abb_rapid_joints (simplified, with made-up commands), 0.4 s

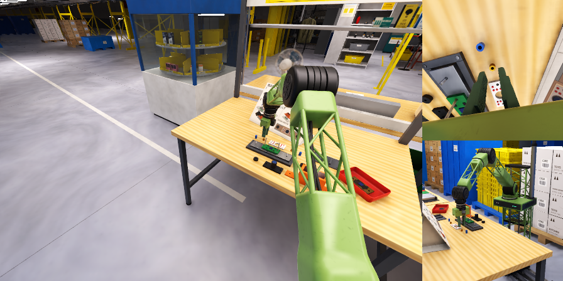R joints -14 53 70 0 57 -58, 1022 239 34, 0 0 -100, 95 -30 0, 24. Torso joints 608. Base. Camera 22 226 666, 76 29 -58, 35 -93 0
MoveAbsJ [-14.0,53.0,69.7,-0.2,57.2,-58.3], v10, fine, tool0;
g_MoveTo 24.0;
Set_torso [607.9];
Set_base [0.0,0.0,0.0];

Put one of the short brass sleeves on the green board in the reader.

MoveAbsJ [-14.0,53.2,69.9,-0.2,56.8,-58.3], v20, fine, tool0;
Set_base [0.0,-0.1,0.0];
